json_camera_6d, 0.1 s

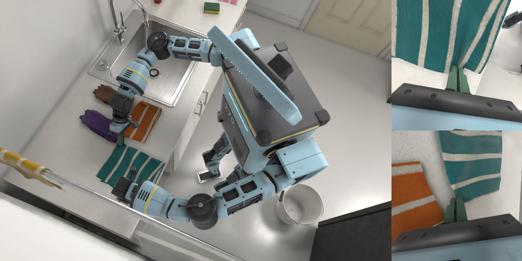R -347 53 1321, -13 82 56, -30 51 -81, 3. L -272 282 1230, -4 34 94, 92 39 -10, 3. Base. Camera 2173, 7 -43 -90
{"right": {"position": [-0.347, 0.053, 1.321], "rotation": [0.944, 0.276, -0.180, -0.302, 0.506, -0.808], "gripper": 0.003}, "left": {"position": [-0.272, 0.282, 1.230], "rotation": [0.399, -0.855, 0.331, 0.916, 0.388, -0.100], "gripper": 0.003}, "base": [0.000, 0.000, 0.000]}

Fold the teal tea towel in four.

{"right": {"position": [-0.347, 0.053, 1.321], "rotation": [0.944, 0.276, -0.180, -0.302, 0.507, -0.808], "gripper": 0.001}, "left": {"position": [-0.270, 0.282, 1.231], "rotation": [0.398, -0.856, 0.329, 0.917, 0.386, -0.103], "gripper": 0.001}, "base": [0.000, 0.000, 0.000]}
